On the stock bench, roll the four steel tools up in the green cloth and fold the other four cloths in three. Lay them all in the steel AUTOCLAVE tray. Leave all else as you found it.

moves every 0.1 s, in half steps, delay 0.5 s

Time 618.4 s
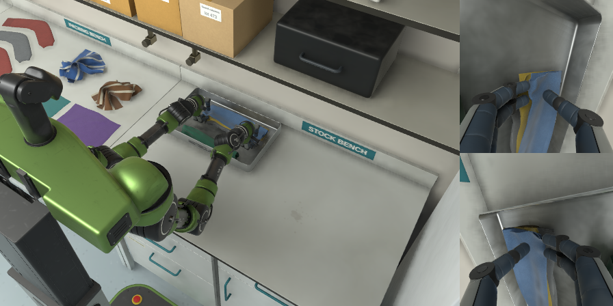C550 R521851558529584546447554434018t500482645i512517646m488517647e466810439 L472851595529584546542446572018t500518645i512482647m488483647e391809491

R488448483479498512500 L483448474479500512500
R486448481479498512500 L483450472479500512500
R486450479479498512500 L481452470481500512500
R486452477479496512500 L481454468481500512500
R488456477481498510500 L481458470483500510500
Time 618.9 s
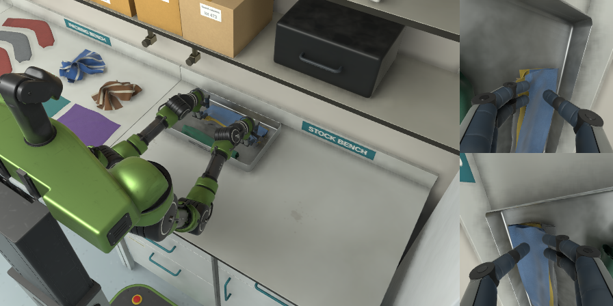C550 R520845556527587542446550432018t500482645i512517646m488517647e467810439 L470844594526587542544451575018t500518645i512483647m488483647e391809492

R488462479485498510500 L485464473485500510500
R492474485 L488476481
R495484490
hold
hold
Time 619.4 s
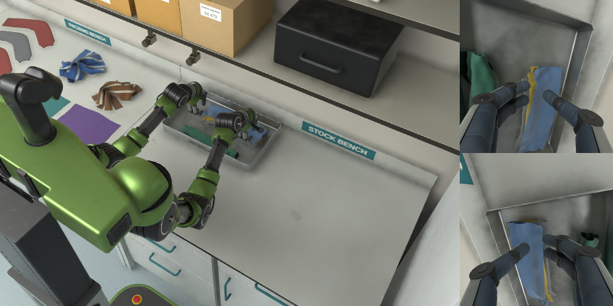C550 R518835553519593530444535425018t500482645i512517646m488517647e468807443 L467835588518594530547465581018t500518645i512483647m488483647e392808493

hold
hold
hold
R500500500
hold
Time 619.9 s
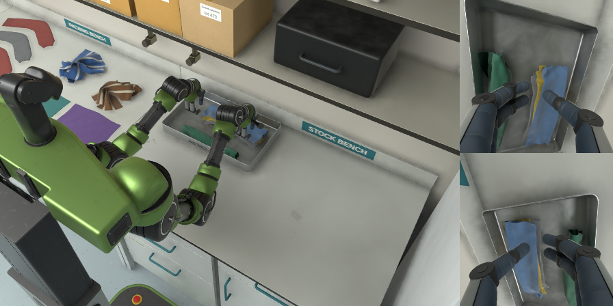C550 R516831550515596524443528423018t500482645i512517646m488517647e469806445 L465831585514596524549472583018t500518645i512483647m488483647e393807494

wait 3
R497494494t500491500i500509500m500508500 L495492494500498500500t500509500i500492500m500491500
R495488488t500483500i500517500m500517500 L493488491t500517500i500483500m500483500
R494482484t500476500i500524500m500524500 L490482485t500524500i500476500m500476500
R494478481t500474500i500527500m500527500 L488480483t500526500i500473500m500473500
R492476477t500473500i500528500m500528500 L486476481500498498500t500527500i500472500m500472500
R491474475t500475500i500526500m500526500 L484474480t500525500i500474500m500474500
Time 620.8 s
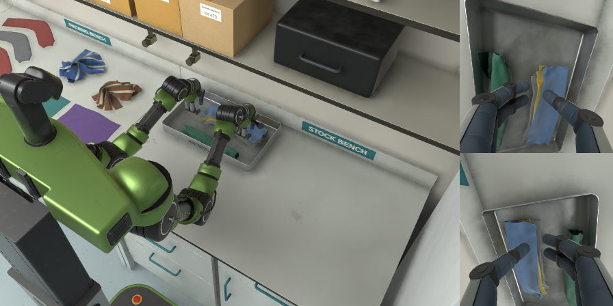C550 R516831550515596524443528423018t500482645i512517646m488517647e469805445 L465831585514596523549473583018t500518645i512483647m488483647e393807494

R491472473t500478500i500522500m500526499 L482474478t500523500i500474499m500478500
R491470471i500514500m500517499 L479472476500498500500i500483499m500486500
R491470467t500490499i500510499 L477470472500498500500t500510499m500490499
R488468463500502500500 L475468470
R488466459 L472466467502498498500
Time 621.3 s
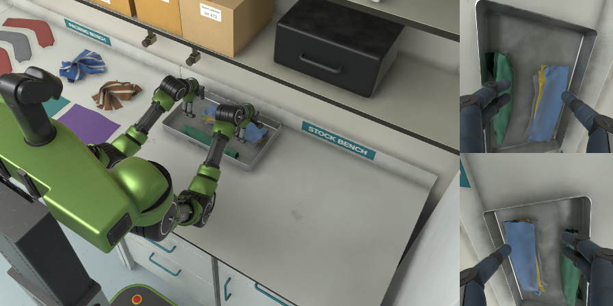C550 R516828548515596524443528423081t500450646i512548647m488548647e469806443 L463828583514596524548472583081t500550646i512452647m488451647e393808493

R486466457t500499500 L470466463502496498500
R485466453 L468466461
R483466451 L468466459500496498500
R483468449 L466468459
R483468448502502498500 L465470457500496498500
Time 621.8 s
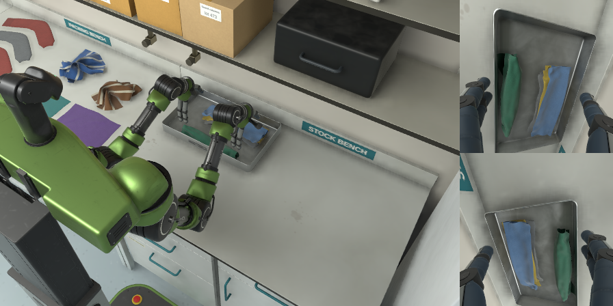C550 R514822542515596524443528423126t500426645i512573647m488574646e468808441 L459823578515596524546472584126t500575645i512426646m488427647e390810491

R482470446 L463472456
R482472444502504500500 L461474454502496498500
R482474444504504500500 L461474454502496498500
R482476442504504500500 L461476454502496498500
R480478442504504500500 L463476454502496498500
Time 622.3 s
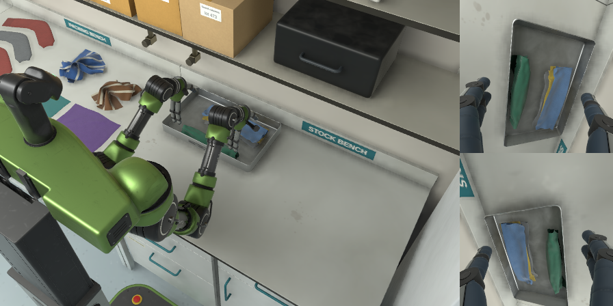C550 R511816533515596524442528423126t500425645i512573647m488574646e466811436 L453816571516596525544471585126t500575645i512426646m488426647e387813487

R480478442504504500500 L461478454502496498500
R480480444504504500500 L461478454502496498500
R480480444504504500500 L461480454502496498500
R480482444 L463482454504496496500
R482484446504504498500 L463484454
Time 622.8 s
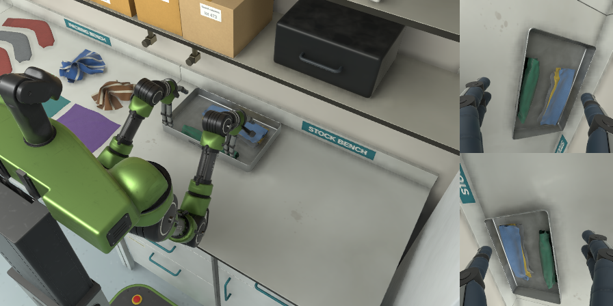C550 R508811523516595526441531425126t500425645i512573647m488574646e464815430 L446811562517595526541469586126t500575645i512426646m488426647e383816482

R483486448 L463486458502496498500
R483486449502504498500 L466486459502496498500
R485488453502504500500 L468488463502496498500
R485490455 L472490465
R486492459502502500500 L472492467502498498500
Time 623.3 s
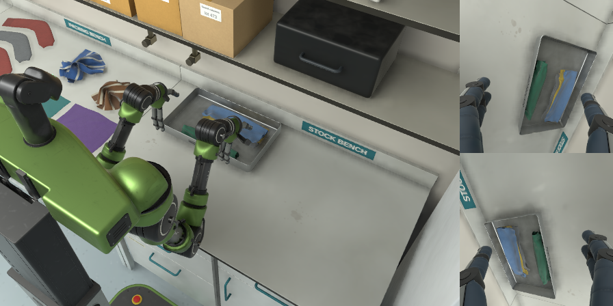C550 R504807512517594529439533428126t500425645i512573647m488574646e461818423 L439807554518594528538467586126t500575645i512426646m488426647e378819476

R488492463502502500500 L475492468
R489494467502502500500 L477494472502498498500
R489496469502502500500 L479494474
R491496473 L482496478
R491496475 L484496480500498500500
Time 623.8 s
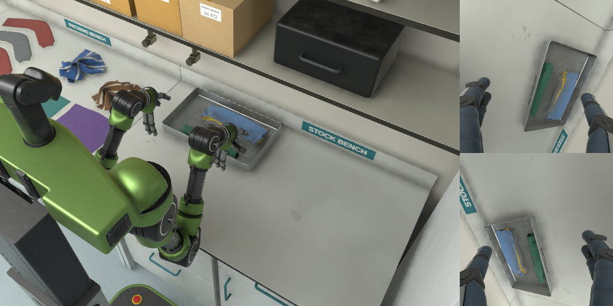C550 R501804502519593530438535430126t500425645i512573647m488574646e458820416 L432805545519593531535464586126t500575645i512426646m488426647e373821469

R494496483
hold
hold
hold
hold
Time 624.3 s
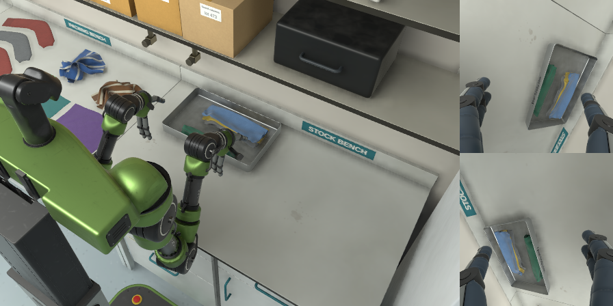C550 R499803496520593531437536431126t500425645i512573647m488574646e457821412 L428804541520593532534463586126t500575645i512426646m488426647e370822466

L498498498
hold
hold
hold
hold
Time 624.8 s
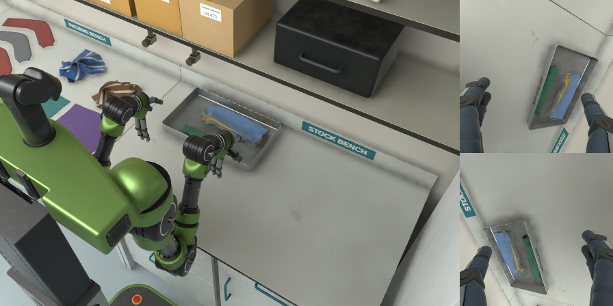C550 R498803494520593531437536431126t500425645i512573647m488574646e456822411 L427803539520593532534463587126t500575645i512426646m488426647e369822465

hold
hold
hold
hold
hold
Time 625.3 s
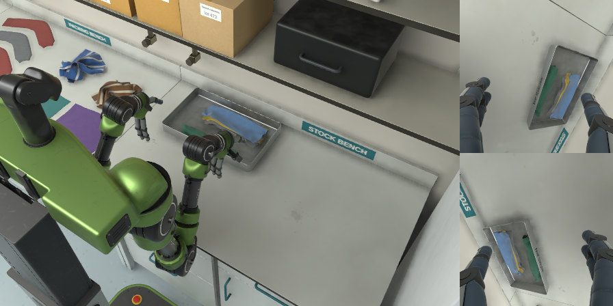C550 R498803494520593531437536431126t500425645i512573647m488574646e456822411 L427803539520593532534463587126t500575645i512426646m488426647e369822465

done
